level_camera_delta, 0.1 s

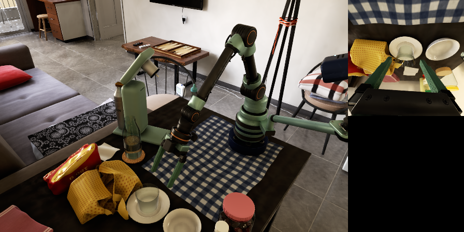R -38 626 586, -39 86 -32, 63 0 -77, 80. Camera 743, 0 55 84, 100 0 0

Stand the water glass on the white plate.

R508476506500500500500
